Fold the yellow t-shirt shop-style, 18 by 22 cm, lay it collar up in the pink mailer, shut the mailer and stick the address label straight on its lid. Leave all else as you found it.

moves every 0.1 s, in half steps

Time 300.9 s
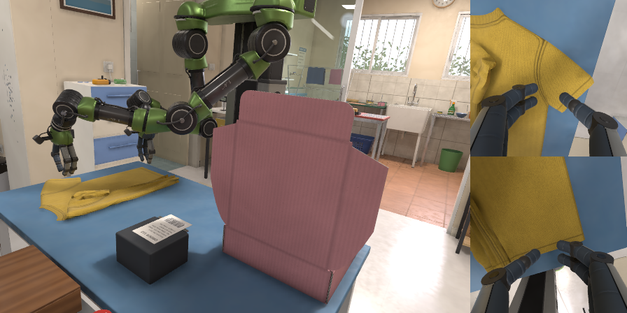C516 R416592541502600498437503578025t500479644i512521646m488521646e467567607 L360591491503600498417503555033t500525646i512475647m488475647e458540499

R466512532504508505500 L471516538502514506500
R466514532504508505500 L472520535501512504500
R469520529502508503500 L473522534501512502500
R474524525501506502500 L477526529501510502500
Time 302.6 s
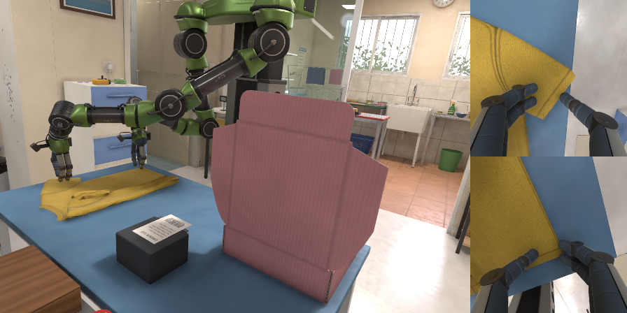C516 R406601549500600500443500582030t500476645i512523647m488523646e469567604 L351601501500600500424500565034t500526646i512475647m488475647e449530502

R499512496501500502500 L502512499
L502506499
hold
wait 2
R503500500
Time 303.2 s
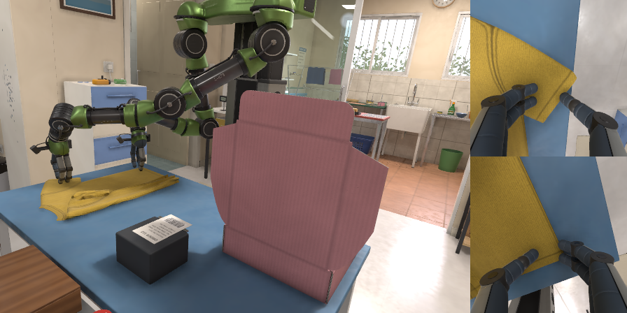C516 R406603548500600500443499582030t500476645i512523647m488523646e469567604 L351603501500600500424500565034t500526646i512475647m488475647e448529502

R503502500 L503502500
R503504500 L503504500
R503506500 L503506500
L503506500
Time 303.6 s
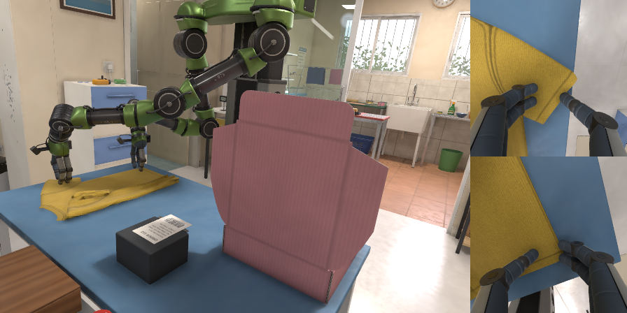C516 R406604548500600500443499582030t500476645i512523647m488523646e469567604 L351604501500600500424500565034t500526646i512475647m488475647e448529502

R503506500 L503506500
L504508499t500501500
L504506499
Rm500500501
Rt500499501
R501504502
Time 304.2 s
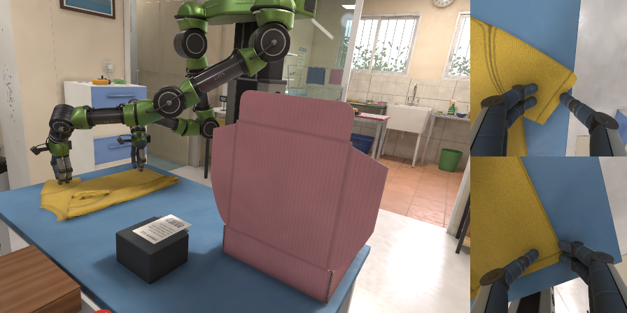C516 R406604548500600500443500582030t500476645i512523647m488523646e469567604 L351604501500600500424500565034t500526645i512475647m488475647e447528501

Rm500501501 Lt500502500
Rt500499501
hold
Lt500501501
Lt500501501i500499500
Rt500505500i500494500m500495500 Lt500496500i500505500m500505500
R503506498 L506506498t500496500
Rt500505500i500494500m500494500 L508506497t500496500
R505504496t500505500i500494500m500495500 L510506497t500496500i500505500m500504500
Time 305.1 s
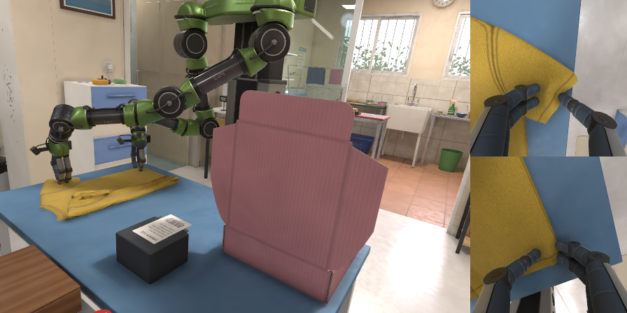C516 R406604548500600500443500582021t500480645i512518647m488518647e469567604 L351604501500600500424500565027t500523645i512479646m488479646e448528501

R505504496t500504500i500494500m500495500 L510506497t500496500i500504500m500504500
R505504496t500504500i500494499m500495500 L510506497t500496500i500504500m500504500
R505504496t500504500i500494499m500495500 L509506495t500496500i500504500m500504500
Rt500504500i500494499m500495500 L509506495i500504500m500504500
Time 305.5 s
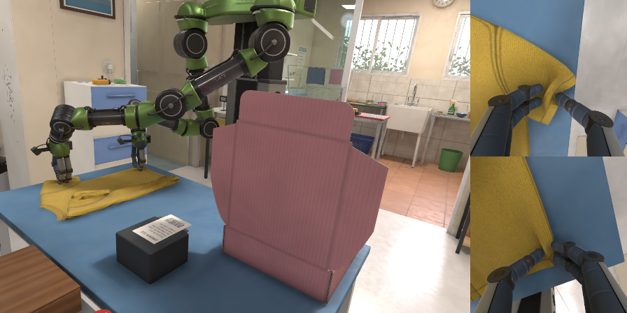C516 R406604547500600500443500582010t500485645i512511646m488512646e469567604 L352604500500600500424500565018t500518645i512484646m488483646e449530501

R505504496i500495500m500496500 L511506494t500497501i500504501m500504501
Rt500503500i500496500m500496500 L512506496t500497501i500504501m500504501
R505504496t500503500i500496500m500496500 L512506496t500496500i500504500m500504500
R505504496t500503501i500495500m500496500 Lt500495500i500505500m500505500
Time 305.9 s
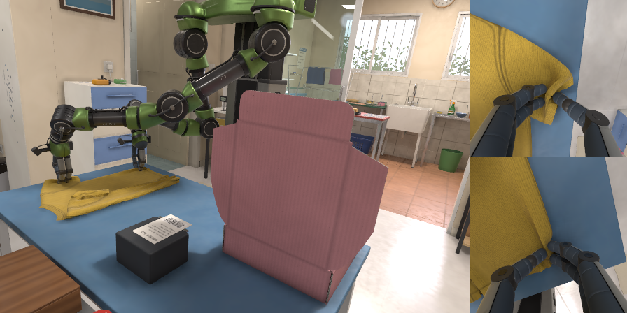C516 R407604547500600500443500582001t500489645i512507646m488508646e469567605 L353604499500600500424500565009t500515645i512489647m488488647e450532501

Rt500503501i500495500m500496500 L509508495t500496500i500505500m500505500
Rt500503501i500495500m500496500 L508506497t500496500i500505500m500504500
Rt500499500i500494499m500495500 Lt500496500i500505500m500505500
R503504500i500498499m500494500 Li500505500m500505500
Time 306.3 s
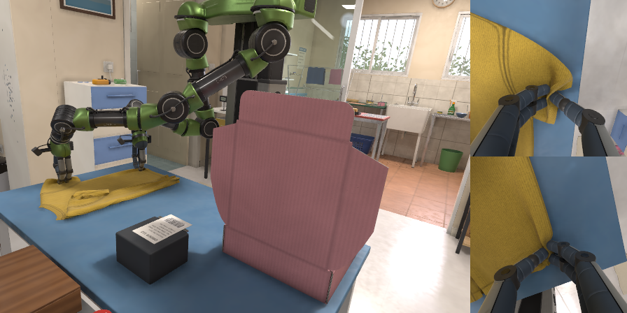C516 R407604546499600500443499582000t500490646i512505648m488506647e469567605 L353604499500600500424500565000t500510645i512494647m488493646e451532501

Rt500506498i500493497m500495498 Lt500496500i500505500
Rt500519491i500485492m500487493 Lt500501500i500506500m500505500
Rt500529483i500476486m500480487 Lt500494497i500506497m500506497
Rt500531480i500474484m500477486 Lt500481490i500515492m500515492
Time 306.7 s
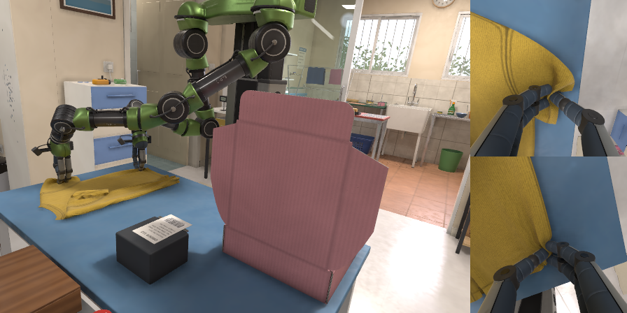C516 R407604546499600500443499582000t500491645i512504647m488502646e469567605 L353604499500600500424500565000t500510645i512497647m488496647e451532501

Lt500471482i500523486m500522486
Lt500469480i500525485m500524485
Lm500524486
Lt500470481
L504506499500500500500
R503502500 L507502499
R504500499 L509500498501500502500
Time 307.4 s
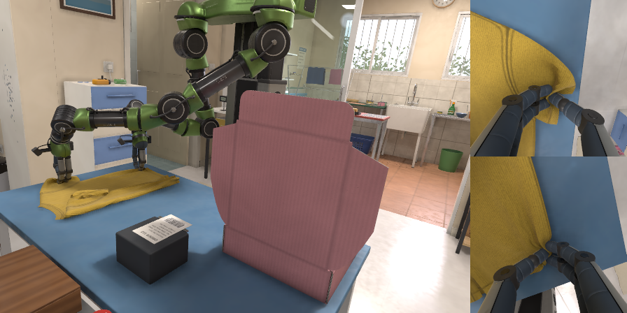C516 R407604546500600500443500582000t500491645i512504647m488502646e469567605 L353604499500600500424500565000t500509644i512497646m488497646e451533501

R504500499501502502500 L510496497
R506498498 L511492494501498502500
R508496497502500503500 L511488494501498502500
R508494497 L512486493502498503500
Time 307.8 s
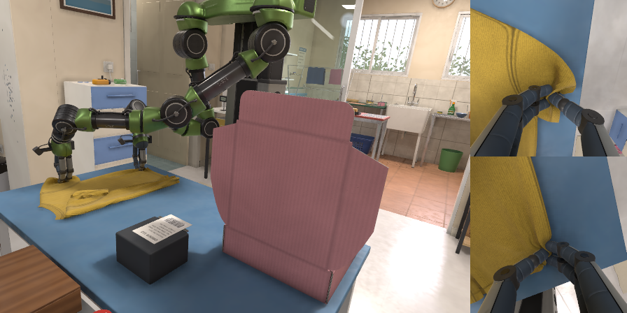C516 R408603546498600501444498583000t500491645i512504647m488502646e469567606 L355603498499600501424498565000t500508644i512497646m488497646e453536501

R508494497502500503500 L514484492502498503500
R508494497 L514480492502496503500
R509494495502500503500 L515480490502496503500
R509494495501500504500 L517478489504496505500
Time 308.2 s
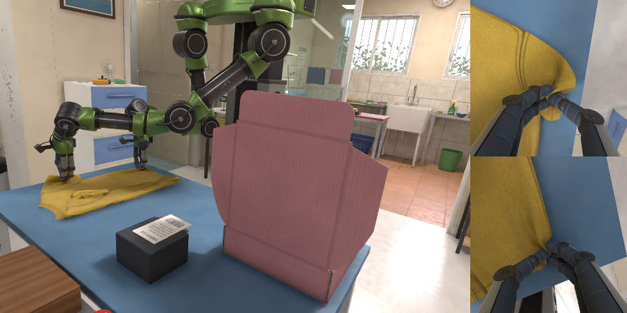C516 R409603545497600503444496583000t500491645i512504647m488502646e469567607 L357600496497600502423496563000t500508644i512497646m488497646e457540500

R511492494502498506500 L520476487504496505500
R511492494505498506500 L523474484505496506500
R511492494506498508500 L526472482505496506500
R511494494506498508500 L528472481506496508500
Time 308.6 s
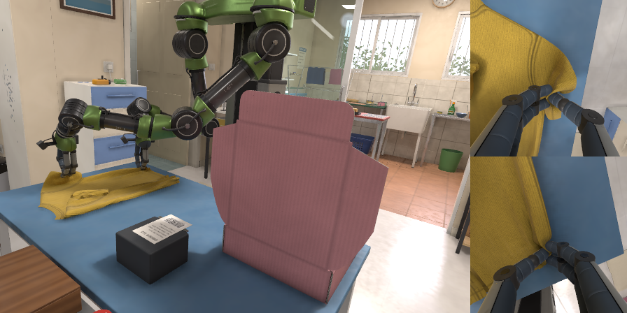C516 R410602544494600505443493582000t500491645i512504647m488502646e469566609 L360596494493600504421492561000t500508644i512497646m488497646e462545499

R512494493506498508500 L531474481505496506500
R512492493505496506500 L530476479505496506500
R511492491505496506500 L530478479507496505500
R511494491505496506500 L532480480508496507500
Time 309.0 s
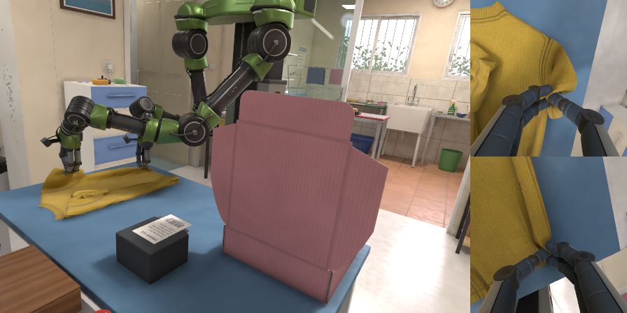C516 R412600543489599508442487580000t500492645i512504647m488502646e468566610 L365591490489599508420486559000t500508644i512497646m488497646e468549498

R512496493506498508500 L533482477509494508500
R514496492507496509500 L536486477507494509500
R514496492509496511500 L534488476507494509500
R514496492509496511500 L536490477509494511500
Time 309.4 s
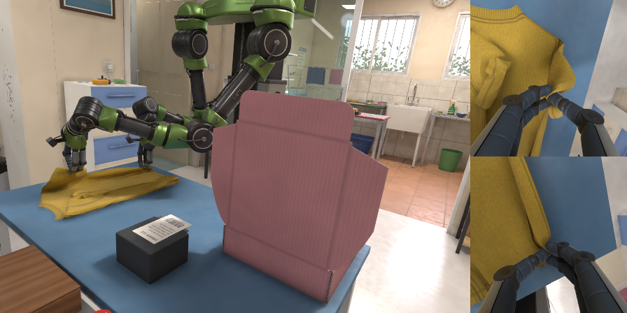C516 R413600542484598512441481579000t500492645i512504647m488502646e465566612 L370589487483598512419480555000t500508644i512497646m488497646e475554496

R514496492509496511500 L534492478510494510500
R512498493509496511500 L533494477510496510500
R512498493509496511500 L531498478509496511500
R511500494510496513500m500479487 L531504478509496511500
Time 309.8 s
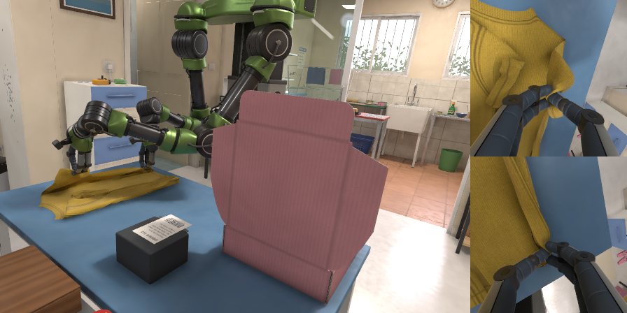C516 R415599540476596517441472576000t500492645i512504647m488502646e462566614 L376588483476595517419470551000t500508644i512497646m488497646e481557495

R511502494510496513500 L531508481510496513500
R511502494510496513500 L530510479511496511500
R511502494510496513500 L529512482511494511500
R509502495511496511500 L528512481511494511500
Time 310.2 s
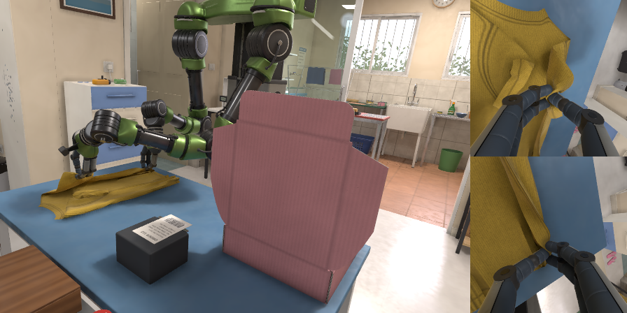C516 R417600539468592523442462572000t500492645i512504647m488502646e459567615 L381590479469592523420461546000t500508644i512497646m488497646e488561495

R509502495511496511500 L526514482510496513500
R509502495510496510500 L526514482510496513500
R509502495509496511500 L525516483509498511500
R509502495509496508500 L525516483509498508500
